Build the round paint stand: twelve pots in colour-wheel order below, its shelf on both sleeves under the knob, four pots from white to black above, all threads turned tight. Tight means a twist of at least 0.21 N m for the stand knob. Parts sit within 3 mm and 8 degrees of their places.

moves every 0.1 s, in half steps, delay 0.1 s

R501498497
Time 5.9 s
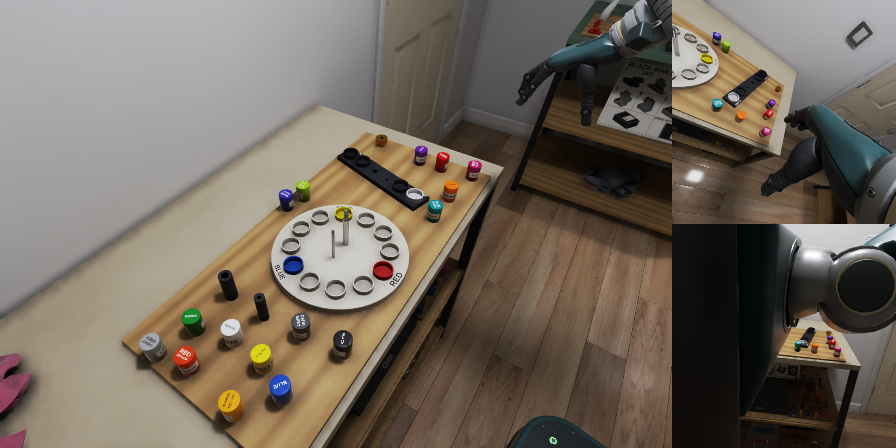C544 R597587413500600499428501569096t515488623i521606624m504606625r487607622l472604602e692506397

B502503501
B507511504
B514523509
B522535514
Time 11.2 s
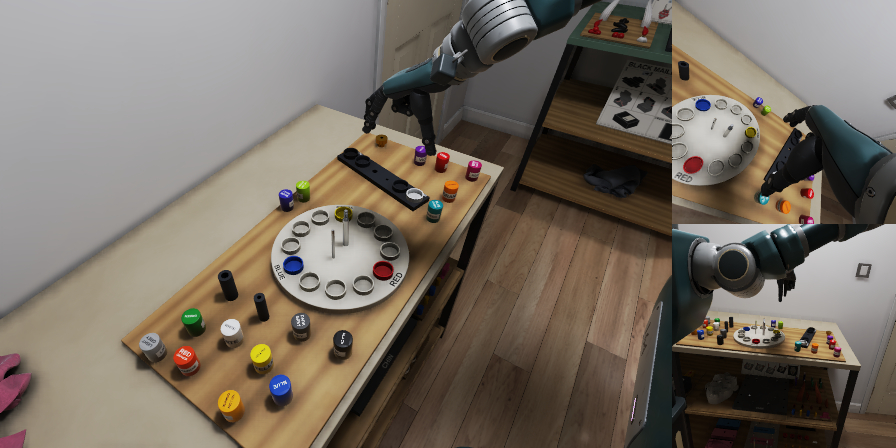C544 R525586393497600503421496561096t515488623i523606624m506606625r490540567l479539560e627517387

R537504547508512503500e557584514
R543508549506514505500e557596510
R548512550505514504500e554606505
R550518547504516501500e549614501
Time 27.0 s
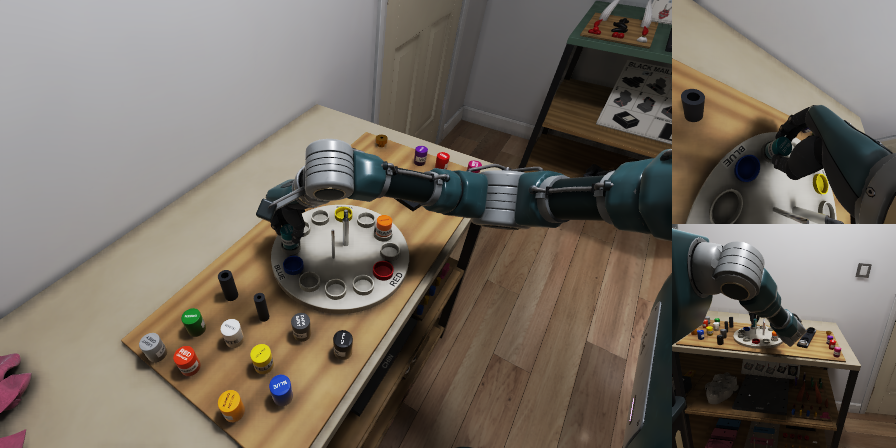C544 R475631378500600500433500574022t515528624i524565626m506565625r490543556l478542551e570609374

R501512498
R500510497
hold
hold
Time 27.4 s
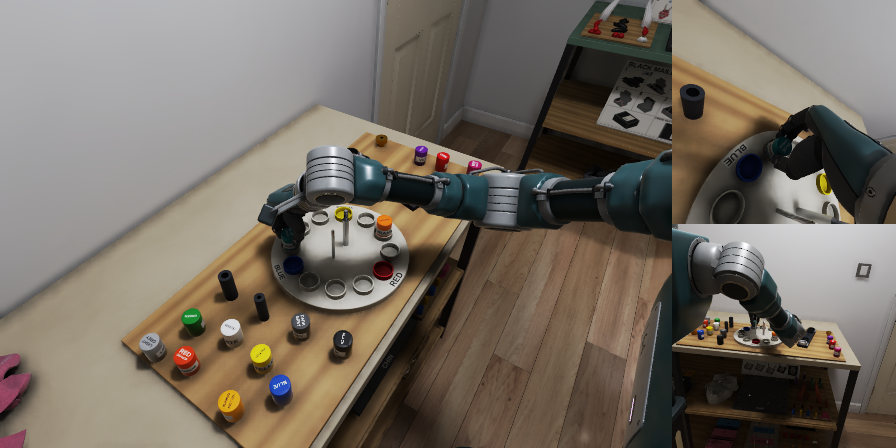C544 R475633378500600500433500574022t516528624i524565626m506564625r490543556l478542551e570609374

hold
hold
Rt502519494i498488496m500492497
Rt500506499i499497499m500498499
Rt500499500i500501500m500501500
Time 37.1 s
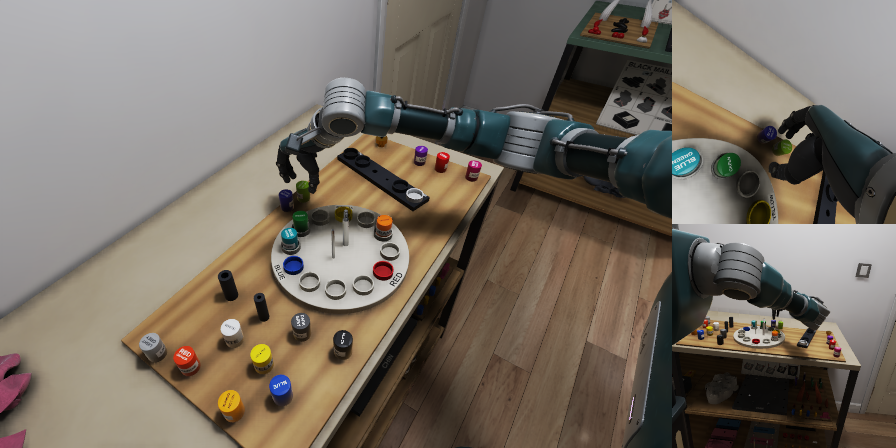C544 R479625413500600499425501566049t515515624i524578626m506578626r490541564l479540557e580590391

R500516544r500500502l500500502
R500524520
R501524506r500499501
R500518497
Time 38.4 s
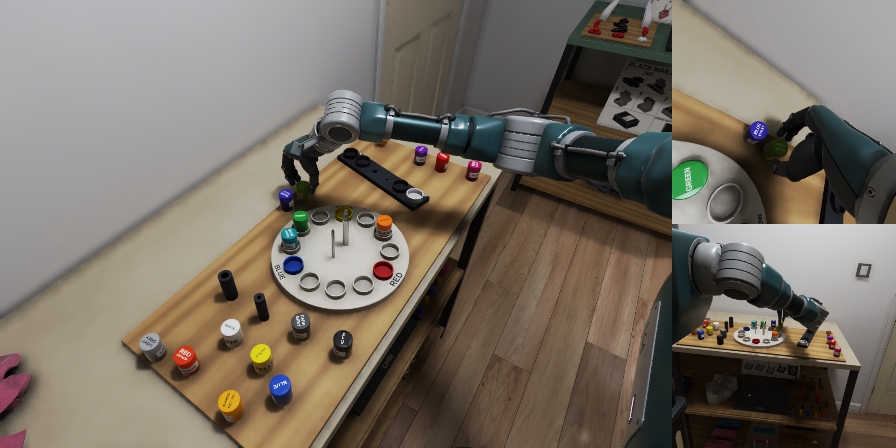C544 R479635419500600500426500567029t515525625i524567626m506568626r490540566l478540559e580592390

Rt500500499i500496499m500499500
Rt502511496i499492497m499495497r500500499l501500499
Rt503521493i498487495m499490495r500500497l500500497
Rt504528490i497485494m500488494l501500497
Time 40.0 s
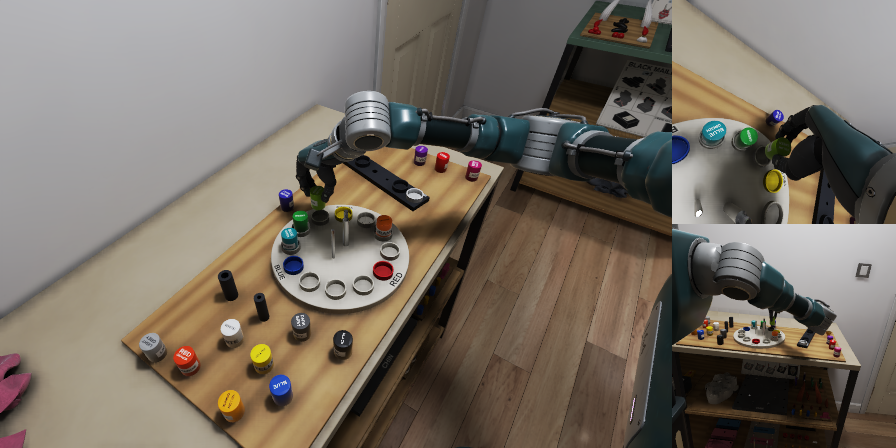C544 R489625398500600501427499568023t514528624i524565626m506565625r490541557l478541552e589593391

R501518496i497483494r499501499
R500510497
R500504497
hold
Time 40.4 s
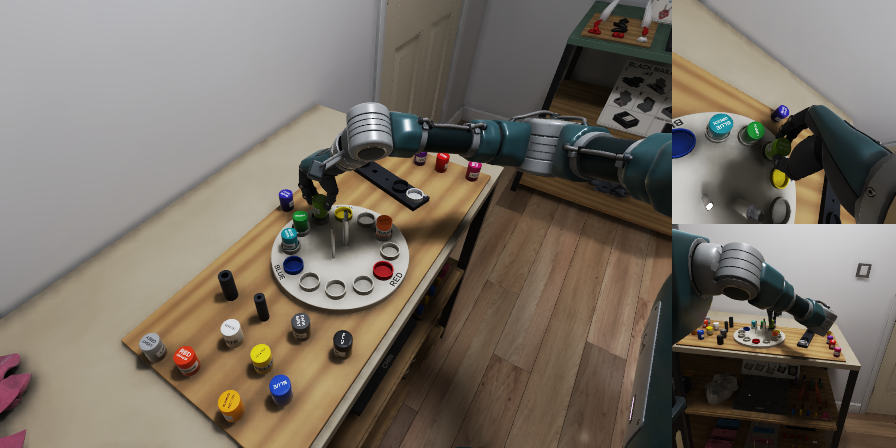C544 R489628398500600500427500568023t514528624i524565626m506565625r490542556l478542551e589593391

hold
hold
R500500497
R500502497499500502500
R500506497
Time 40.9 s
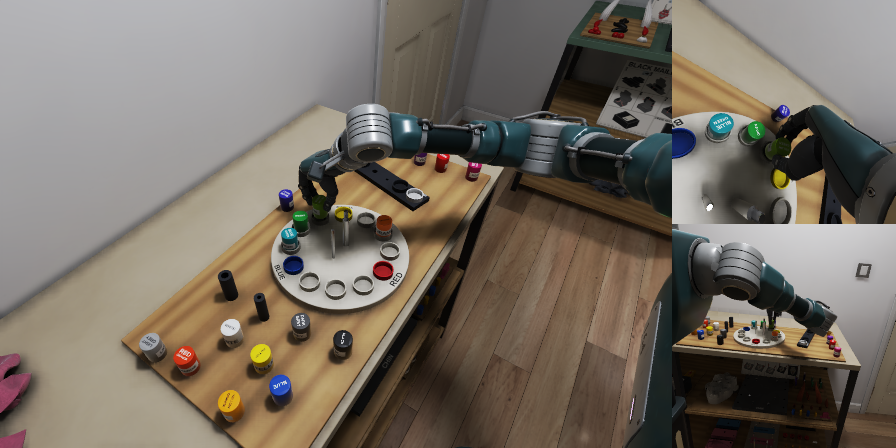C544 R489629398500600500426500568023t514527624i524565626m506565625r490542556l478542551e589593391

R501508498
R501510498
R500512497
R500512497
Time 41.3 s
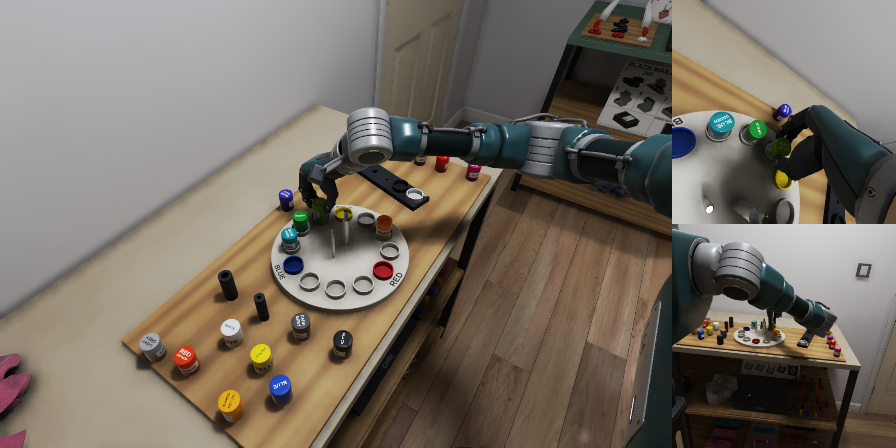C544 R489631398499600500427500568023t514527624i524565626m506565625r490542556l478542551e590594391

R500510497
hold
hold
Rt503519494i498488496m500492497
R500500497501500498500t501506499i500496499m500498499
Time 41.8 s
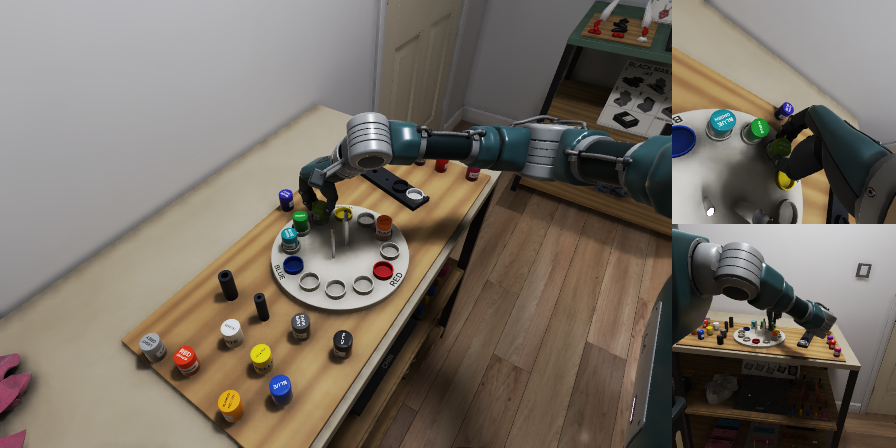C544 R489632398499600500427500568023t514527624i524564626m506565625r490542556l478542551e590595390

Rt500499500i500501500m500501500
Rt500499500i500501500m500501500
R502494497t500499500i499502500m500502500
R502486497t500498500i500502500m500502500
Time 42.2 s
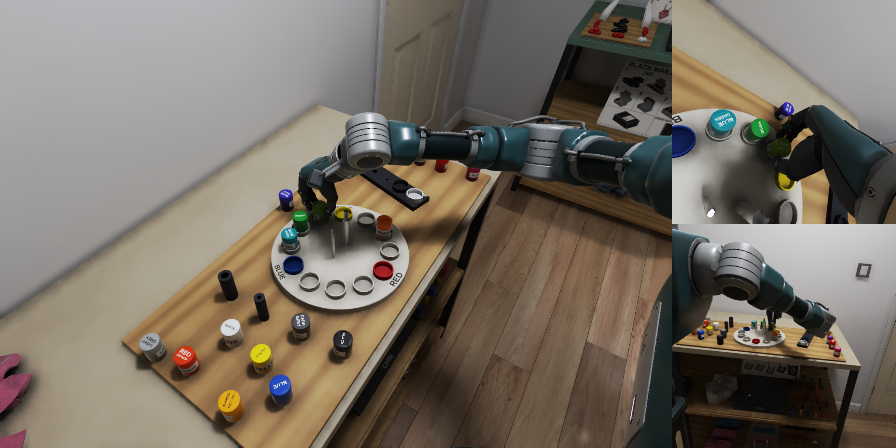C544 R489632398500600500427500568027t514525624i524567626m506567625r490542556l478542551e589595390

R501472498t500494500i500508500m500507500r500499502l500499501
R498462499t501490500i500512499m500512500r500500504l501498503
R488460506t501492500i500510499m501509500r500499503l501497504
R474466516r500499506l501499505
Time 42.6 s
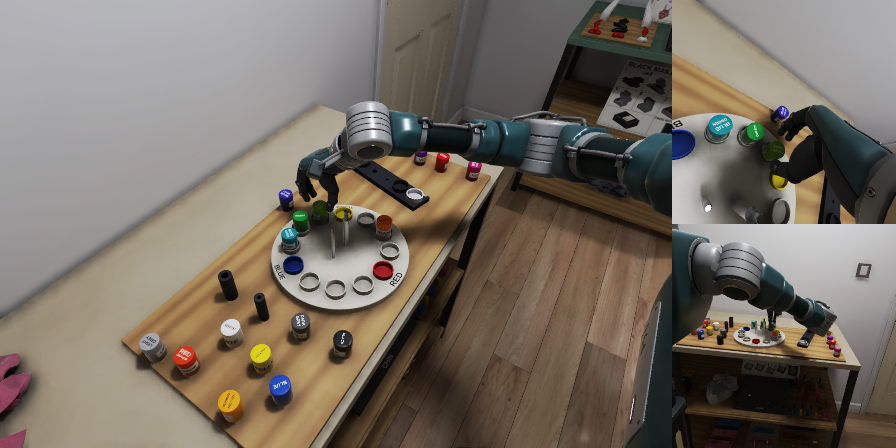C544 R488626398500600500427500568046t515516624i524577625m506577625r490541560l479540554e588592391

R452480532i500501500
R439494542r500500504l500500503
R437504543r500500502
R444506539r500500502l500500502
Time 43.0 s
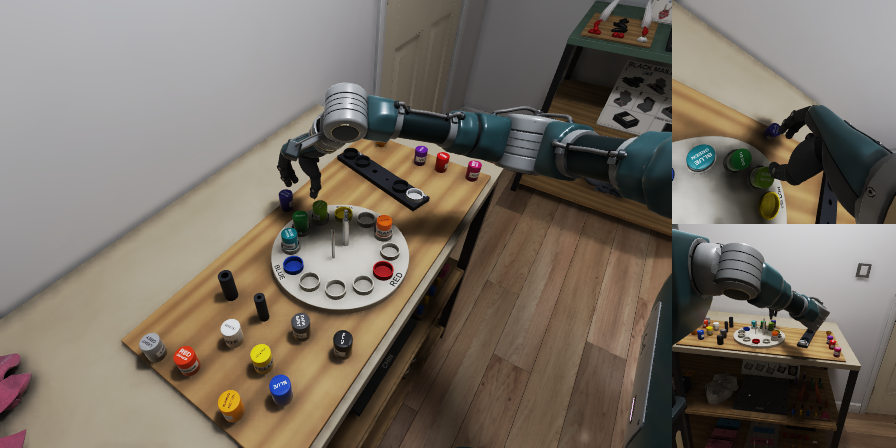C544 R477624407500600500427501568049t515515624i524579625m506578625r490540565l478539558e577590390

R458512531
R470518520
R486522509
R496522502
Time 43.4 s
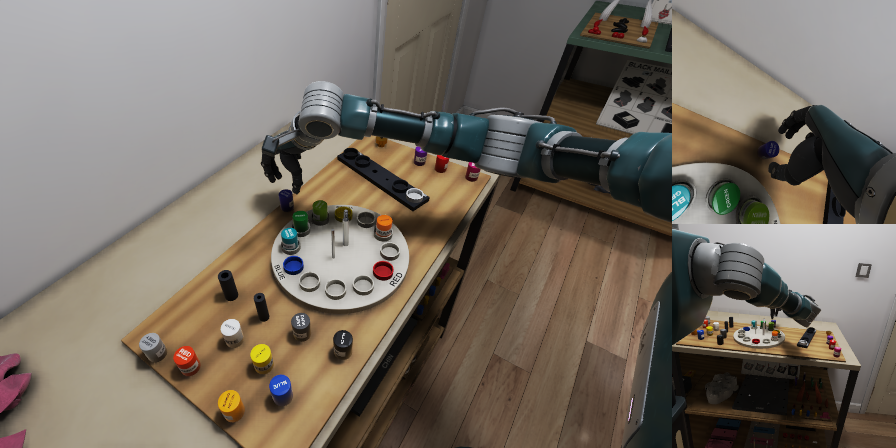C544 R470627412500600500426500568049t515515624i524579625m507578625r490540566l478539559e570590388

R501520498
R500512497
hold
hold
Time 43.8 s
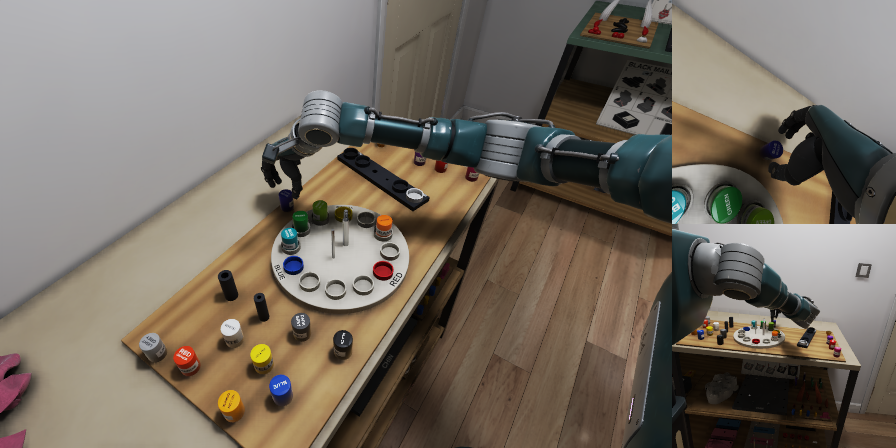C544 R469631412500600500427500568049t515515624i524579625m507578625r490540566l478539559e571592387

hold
R502512497t500506500i500495500m500495500e502498501
R502526497t500511500i500489500m500489500
R501530498t500511500i500488500m500489500
R500526497t500510500i500488500m500489500
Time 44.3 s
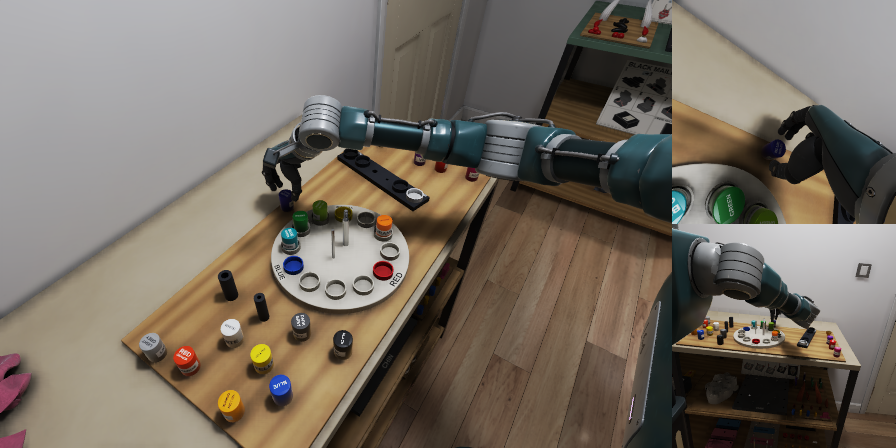C544 R470634412500600500427500568034t515522624i524571625m507571625r490540566l478539559e571592387

R500516497t500509500i500495500m500496500
Rt500499500i499500500m499500500
Rt501509497i499496498m500496498r500500499l501500499
Rt502519494i498490497m500490496r500500497l501500497
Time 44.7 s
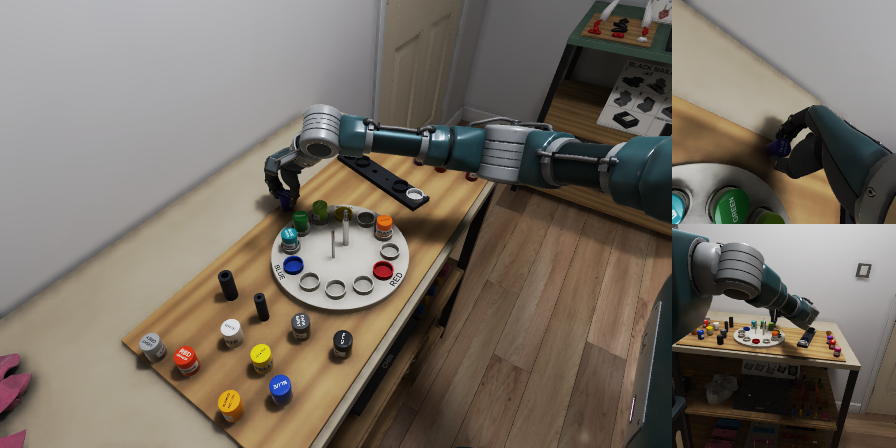C544 R470637412500600500427500568026t515526625i524566626m506567625r490540566l478539559e571593386

R502498497t503526491i498487496m500487495
R502488497r500500497l501500497
R502474497t503526491i498486496m499487495r500500497l501500498
R501450496t502526491l500500498
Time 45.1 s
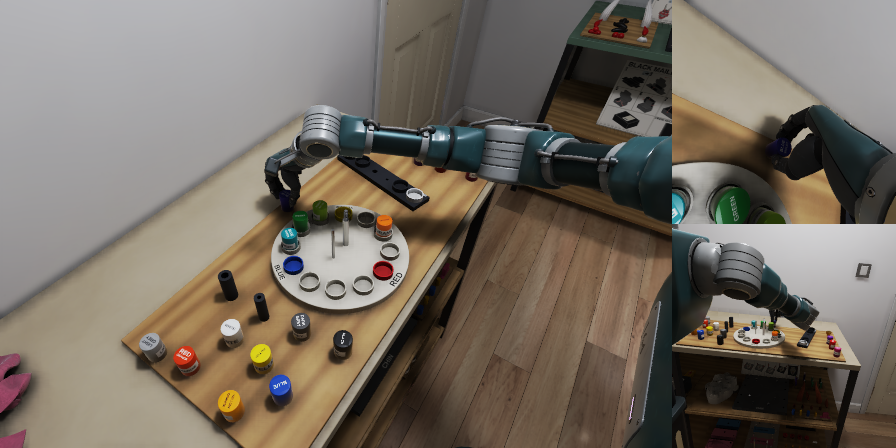C544 R470636412500600500427500568023t515527624i523565625m507565625r490540562l479539556e571592387

R502434487r500500497l500500498
R509428460
R518432431500498500500r500501497l500501498
R526450407
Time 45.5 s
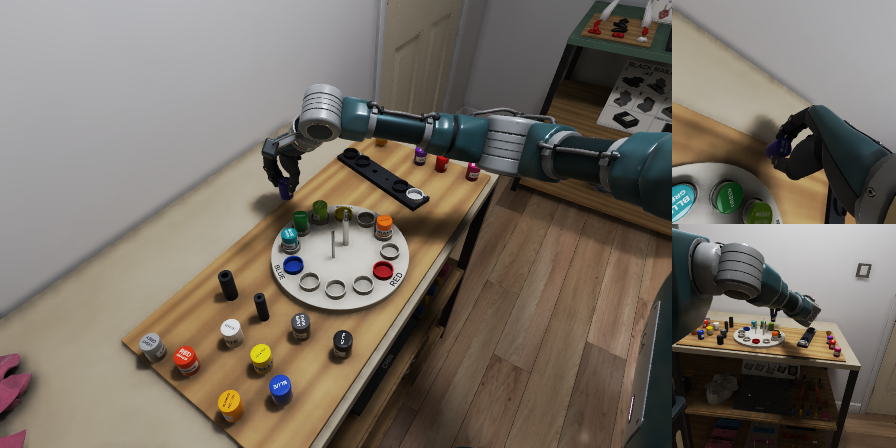C544 R471623407500600500426500568023t515527624i523564625m506565625r490540559l479540554e572589389

R529472395500498500500e513506502
R530490388r500501498l500501498e511512498
R530496388498498499500
R529500385
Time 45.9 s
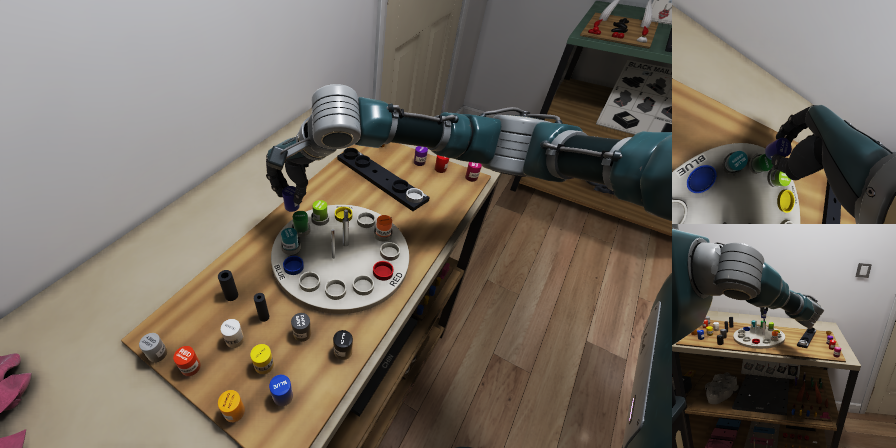C544 R477617386499600501426499567023t515527624i523564625m506565625r490541557l478541552e574592388

R528502387498496499500r499501499
R527506391
R528516401
R520530425
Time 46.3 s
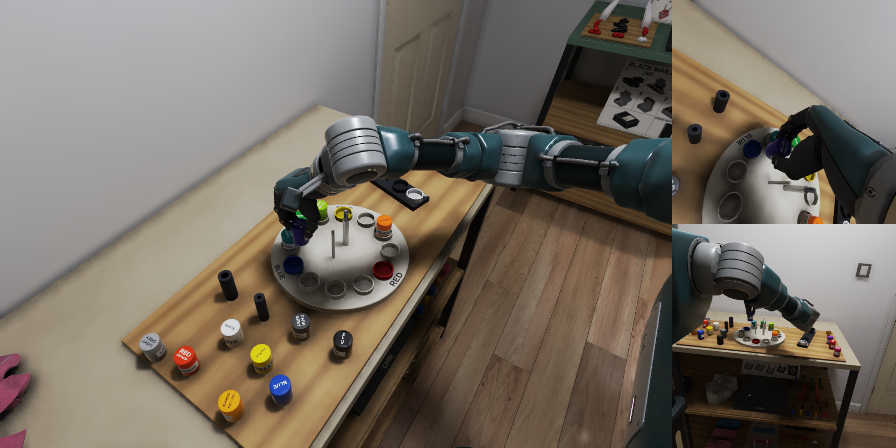C544 R483618364499600500424500565023t515527624i523564625m506565625r490542556l478541551e572597384

R513542455
R504540481e506514495
R502532494
R501518498
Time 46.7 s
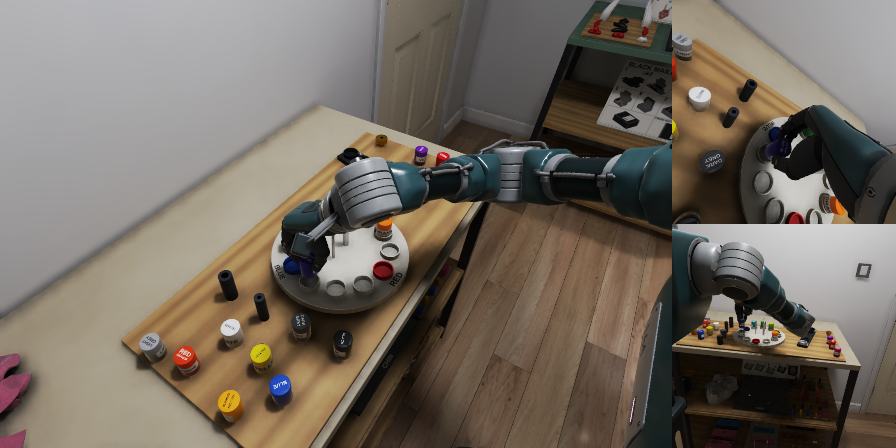C544 R485626356500600500424500565023t515527624i523564625m506565625r489542556l478541551e572601383

R502512497
hold
R500502497
hold
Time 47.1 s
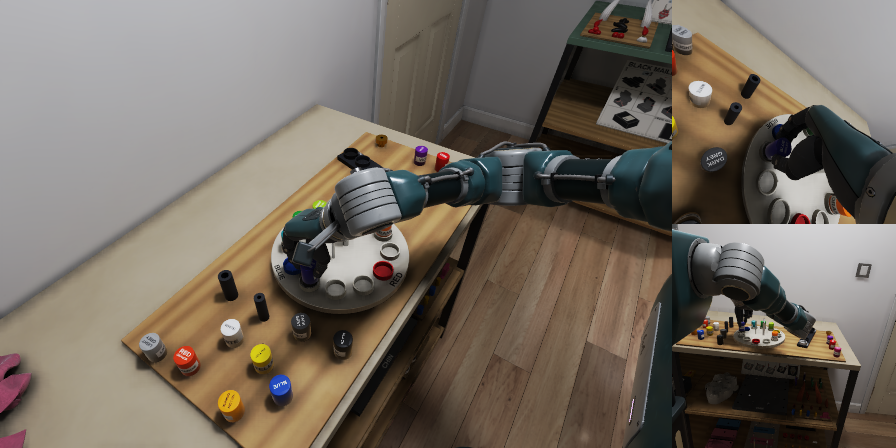C544 R485628356500600499424500565023t515527624i523564625m506565625r489542556l478541551e573601382

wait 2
R500502497
R497504498501498498500
R497508498
R500510497500500500500
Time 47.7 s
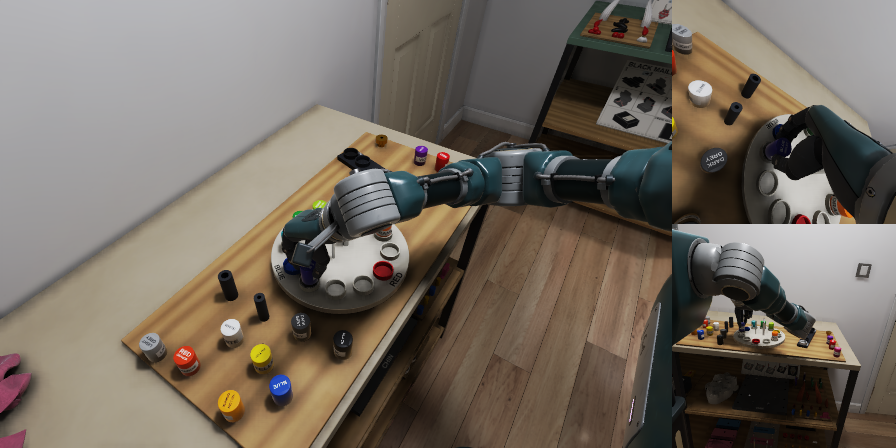C544 R485629356500600500424500565023t515527624i523564625m506565625r489542556l478541551e573601382

R502512497
R501510498
R501510498
R500508497t501526491r500501500
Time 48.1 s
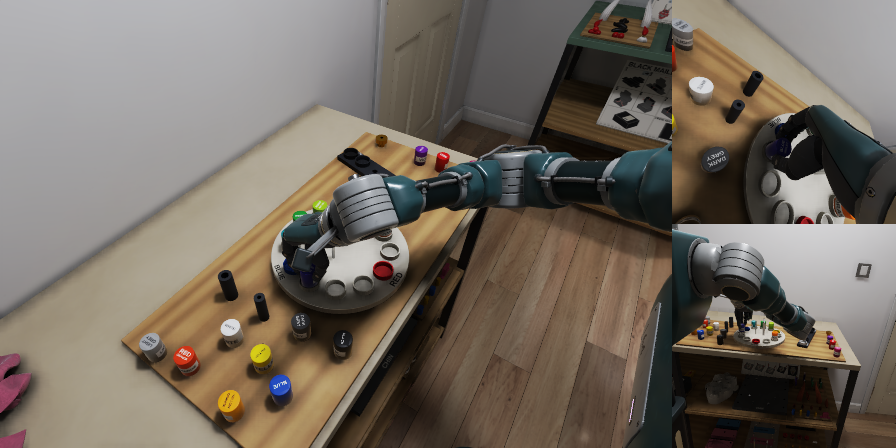C544 R485632356500600500424500565023t515527624i523564625m506565625r489542556l478541551e574602382

hold
hold
Rt502525491i499488496m500488496
Rt501512497i499494498m500494498
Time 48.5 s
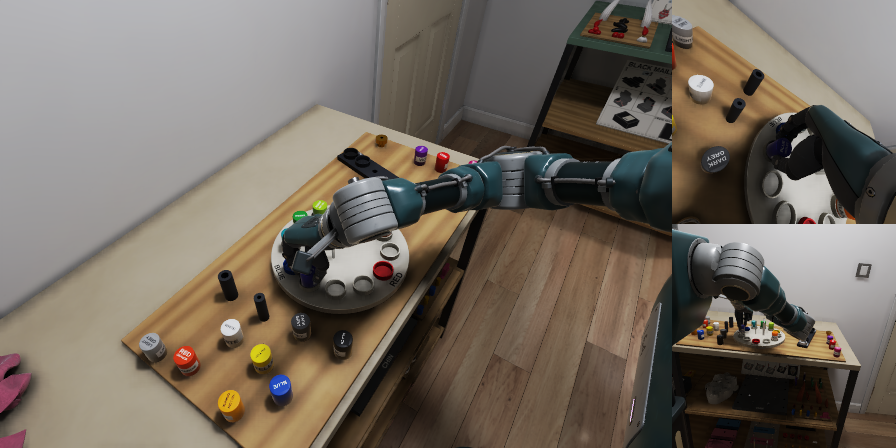C544 R485632356500600500424500565023t514527624i523564625m506565625r490543556l478541551e574603381

R501500498500498500500t500499500i499500500m500499500
Ri499501500m500501500
Rt500499500i500502500m500502500
R501494496t500499500i500502500m500503500
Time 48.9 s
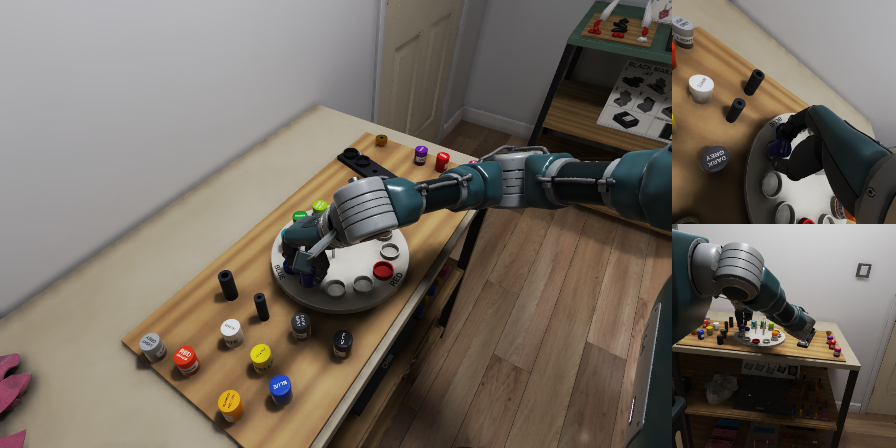C544 R485632356500600499423500564027t514525624i523566625m506566625r490543556l478541551e574603382

R500486497t500498500i500503500m500503500
R500472497t500492500i500509500m500509500r500500503l501498502
R499464494t501491500i500511500m500510500r500498506l501498505
R492462477500494500500r500499504l500499504
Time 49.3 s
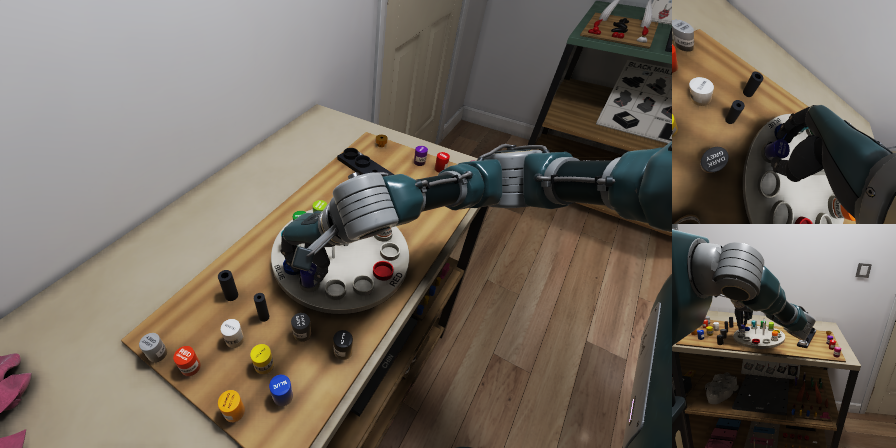C544 R485629356500600499424500564038t514520624i523572625m506573625r490543558l478540552e572601382

R483466455500488500500r500497504l500499503
R475476440500478500500t500499500r500499504l500500502e461488489
R471488432500470500500r500499505
R471498432500466500500r500500502l501500502
